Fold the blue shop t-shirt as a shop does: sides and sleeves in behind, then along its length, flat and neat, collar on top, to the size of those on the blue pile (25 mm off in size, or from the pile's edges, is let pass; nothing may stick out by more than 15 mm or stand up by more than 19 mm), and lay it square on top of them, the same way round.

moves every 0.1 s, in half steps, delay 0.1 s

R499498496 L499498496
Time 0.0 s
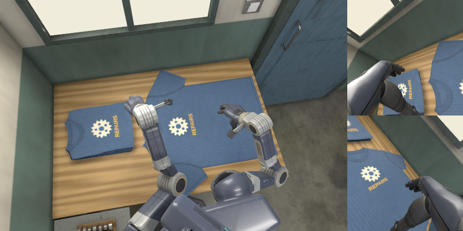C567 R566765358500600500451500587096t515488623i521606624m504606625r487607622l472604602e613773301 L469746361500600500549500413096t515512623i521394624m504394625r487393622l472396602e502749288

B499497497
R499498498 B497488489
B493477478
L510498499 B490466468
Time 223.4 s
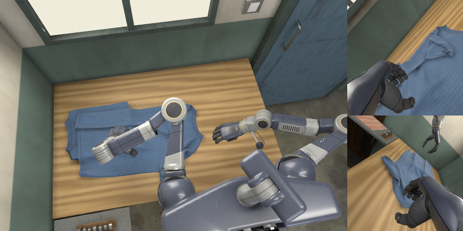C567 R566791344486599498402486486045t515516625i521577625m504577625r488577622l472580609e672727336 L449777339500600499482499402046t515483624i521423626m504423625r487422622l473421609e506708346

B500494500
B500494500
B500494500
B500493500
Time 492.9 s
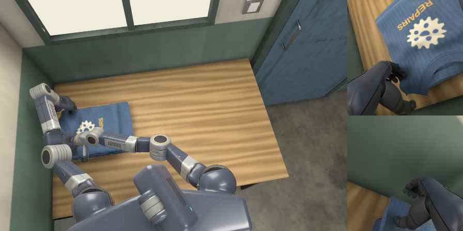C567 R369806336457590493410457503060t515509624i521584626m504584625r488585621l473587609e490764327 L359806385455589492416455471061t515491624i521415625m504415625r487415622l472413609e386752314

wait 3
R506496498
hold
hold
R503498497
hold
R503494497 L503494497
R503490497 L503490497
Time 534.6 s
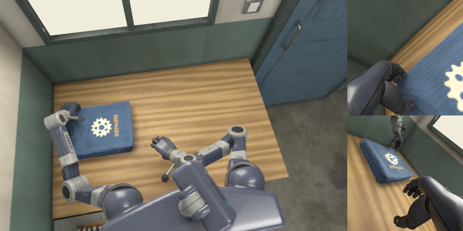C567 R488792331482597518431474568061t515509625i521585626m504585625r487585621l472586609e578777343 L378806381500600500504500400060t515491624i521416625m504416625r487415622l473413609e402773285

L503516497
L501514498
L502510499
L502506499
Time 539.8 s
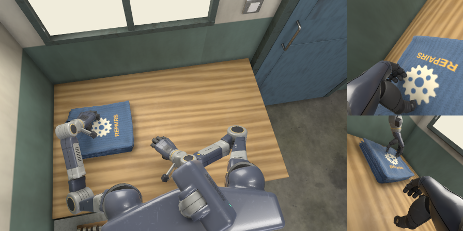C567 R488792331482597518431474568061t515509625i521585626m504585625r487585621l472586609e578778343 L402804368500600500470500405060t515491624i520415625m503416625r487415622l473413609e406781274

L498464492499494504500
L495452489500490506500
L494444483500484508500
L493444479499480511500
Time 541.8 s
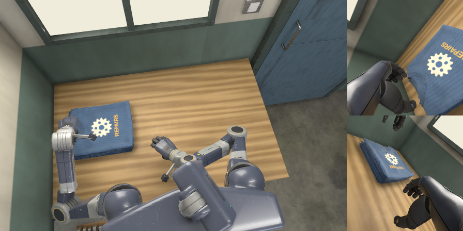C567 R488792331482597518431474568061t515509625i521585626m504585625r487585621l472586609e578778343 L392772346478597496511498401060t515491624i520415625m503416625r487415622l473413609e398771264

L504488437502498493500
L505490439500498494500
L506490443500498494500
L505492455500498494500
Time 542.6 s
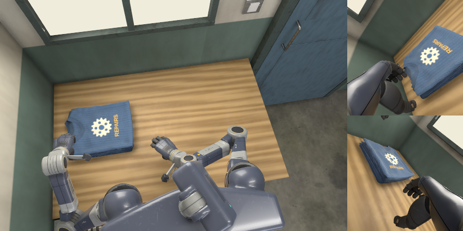C567 R488792331482597518431474568061t515509625i521585626m504585625r487585621l472586609e578778343 L393769326486599498513500401060t515491624i520415625m503416625r487415622l473413609e402775251

hold
hold
hold
hold
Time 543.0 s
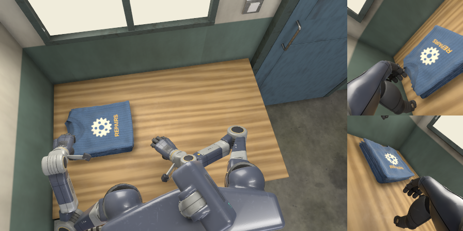C567 R488792331482597518431474568061t515509625i521585626m504585625r487585621l472586609e578778343 L393769326486599498513499401060t515491624i520415625m503416625r487415622l473413609e402775251

hold
hold
hold
hold
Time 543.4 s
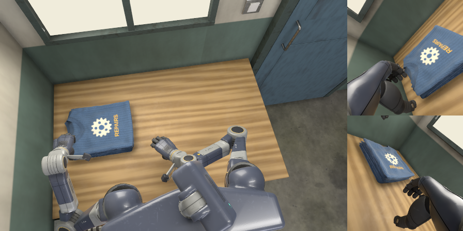C567 R488792331482597518431474568061t515509625i521585626m504585625r487585621l472586609e578778343 L393769326486599498513499401060t515491624i520415625m503416625r487415622l473413609e402775251

done
